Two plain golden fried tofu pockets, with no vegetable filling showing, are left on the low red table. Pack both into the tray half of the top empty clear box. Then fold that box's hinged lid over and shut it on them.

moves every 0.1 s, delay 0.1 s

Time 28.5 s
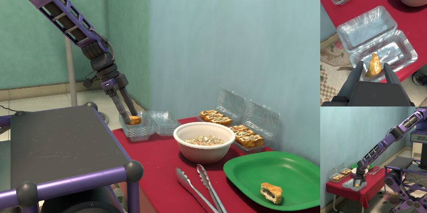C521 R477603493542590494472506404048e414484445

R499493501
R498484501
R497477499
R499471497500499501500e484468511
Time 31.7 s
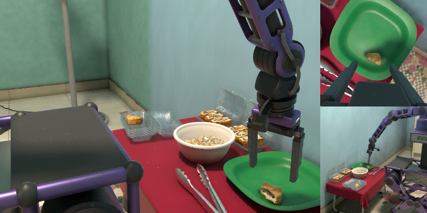C521 R558595398511599513575501433076e501464367

hold
hold
hold
R500500501
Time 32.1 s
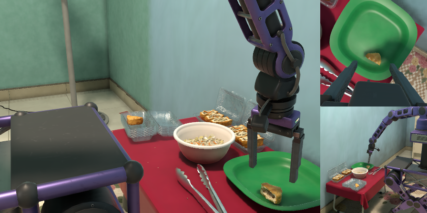C521 R558595398511598513575500434076e501464367

hold
hold
hold
hold
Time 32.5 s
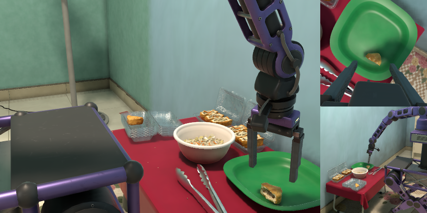C521 R558595398511598513575500434076e501464367

hold
R500506501
R501513502
R502520503
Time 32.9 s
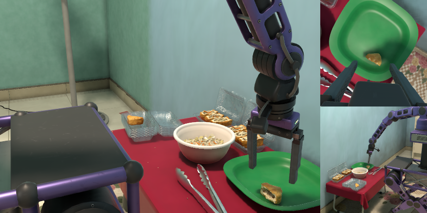C521 R558597398511599513575501434076e500465367

R503524503500500499500
R502523503
R502518502500500500496
R502511501
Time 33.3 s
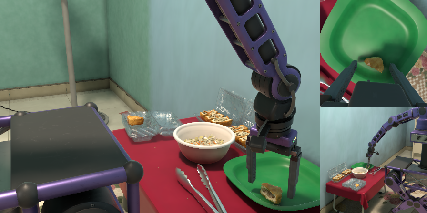C521 R559607399511599513575500434073e495480371

R501507500
R500503500500500499500
hold
hold
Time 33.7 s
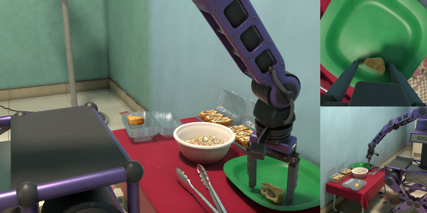C521 R559609400512598513575500434072e494483371

R501500500500500500482
hold
hold
hold
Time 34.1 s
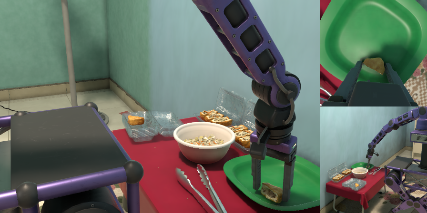C521 R560609400512598513575500434054e494483371

R500500500500500500488
hold
R500500500500500500497
hold
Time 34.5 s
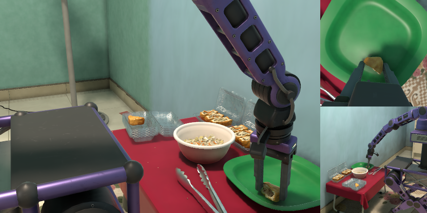C521 R560609400512598513575500434040e494483371

hold
hold
hold
hold
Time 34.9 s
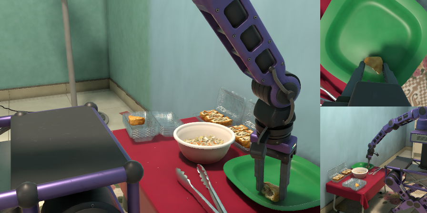C521 R560609400512598513575500434040e494483372

R500500500500500500503
hold
R500499500500500500497
R499497500
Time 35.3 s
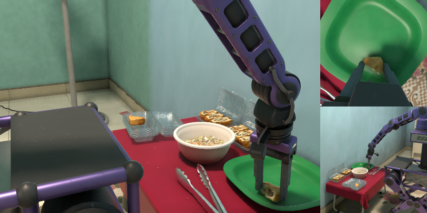C521 R559609400512598513575500434043e494483371

R498494499
R497488500500500500508
R495482501
R491476502
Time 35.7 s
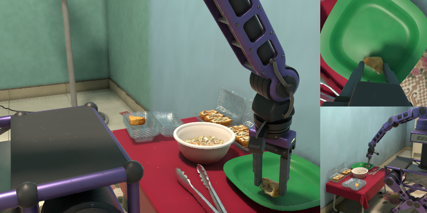C521 R558604400512598513575500434042e498474370

R488473503
R488472504
R488474505e506466499
R491481503
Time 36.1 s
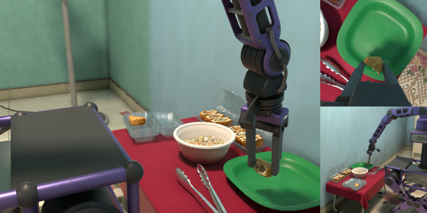C521 R553592401512598513575500434041e502457369

R495488502
R497496501
hold
hold
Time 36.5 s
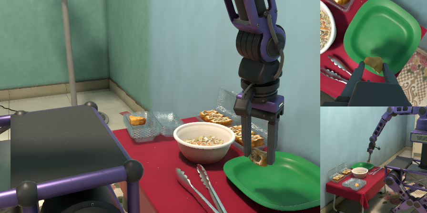C521 R552589402512598513575500434041e502453369

R500500500
hold
hold
hold
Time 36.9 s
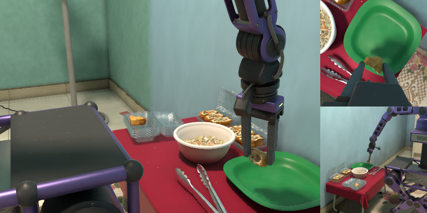C521 R552589402512598513575500434041e502453369

R495499506
R489497513
R481494523500499500500
R474493530
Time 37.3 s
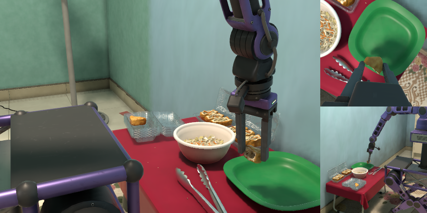C521 R548588405512598513575500434041e502451372

R469492536499499500500
R467491538499499500500
R467491539500499500500
R467491539500498500500
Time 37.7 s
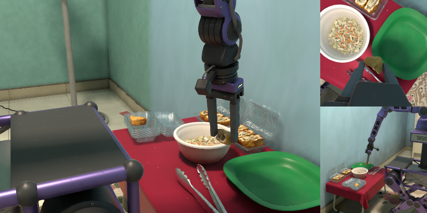C521 R533584423512598513576500435041e498441392

R466491540
R466492539
R466496538500499501500
R466499539
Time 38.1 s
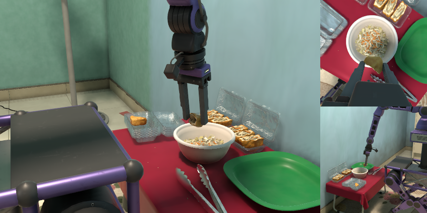C521 R518581440511598513577500437041e489435410

R466503539500498500500
R467506539
R466509539500499500500
R466509539500499500500
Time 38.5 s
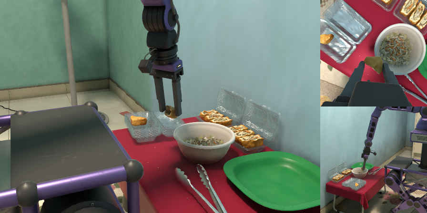C521 R503583457511598514579500438041e477437426

R467509539500499500500
R466509539500498500500
R468508536
R471507533500499500500
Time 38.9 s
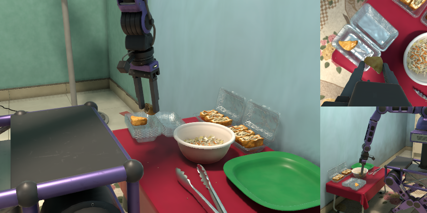C521 R489587474511598514580500440041e464442438

R478506525
R486503517
R493501508
hold
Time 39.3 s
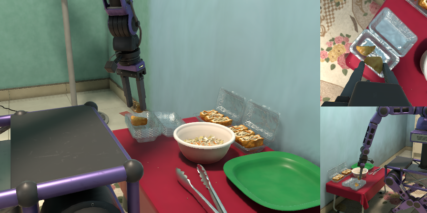C521 R482589482511599514580500440041e457445442

hold
R501500500
R501501500
R503505498
R505510497
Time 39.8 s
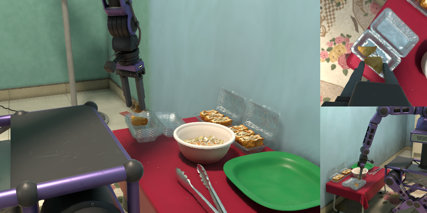C521 R482589481511598514580500440041e458446442

R508516495
R510521494
R510522495
R508520496501499500500
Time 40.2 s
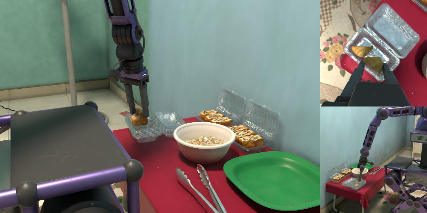C521 R486597479510599514580500440041e461455439

R504515498
R502510499500500500513
R500506500
hold
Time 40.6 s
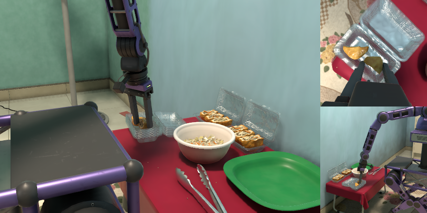C521 R487603478510599514581500441053e462460438

hold
R500500500500500500509
hold
hold
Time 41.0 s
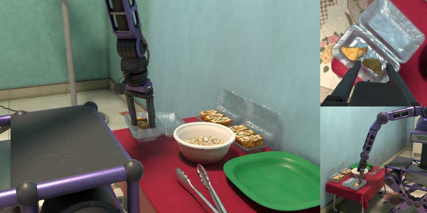C521 R487603479510598514581500441063e462460438

hold
hold
hold
hold
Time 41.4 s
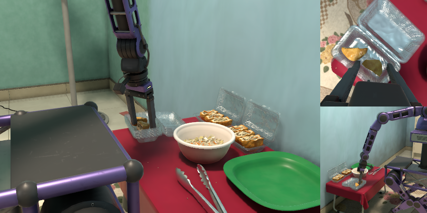C521 R487603479510598514581500441063e462460438

hold
hold
hold
R500501499
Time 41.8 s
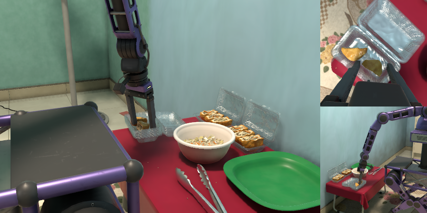C521 R487603479510598514581500441063e462460438

hold
hold
hold
hold
